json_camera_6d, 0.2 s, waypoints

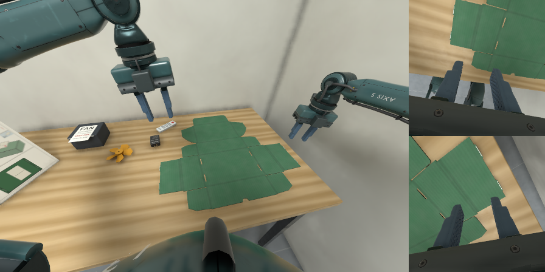R 370 2 536, -11 75 66, 98 18 -5, 40. L -114 -56 351, 10 75 66, 97 -21 10, 40. Base. Head 4 40. Camera 473, 0 -76 -65
{"right": {"position": [0.370, 0.002, 0.536], "rotation": [0.160, -0.638, 0.753, 0.981, 0.184, -0.052], "gripper": 0.040}, "left": {"position": [-0.114, -0.056, 0.351], "rotation": [-0.211, -0.631, 0.747, 0.972, -0.213, 0.095], "gripper": 0.040}, "base": [0.000, 0.000, 0.000], "head": [0.069, 0.701]}

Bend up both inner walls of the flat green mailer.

{"right": {"position": [0.384, 0.035, 0.589], "rotation": [0.160, -0.638, 0.753, 0.981, 0.184, -0.052], "gripper": 0.040}, "left": {"position": [-0.129, -0.006, 0.396], "rotation": [-0.211, -0.631, 0.747, 0.972, -0.213, 0.095], "gripper": 0.040}, "base": [0.000, 0.000, 0.000], "head": [0.069, 0.701]}
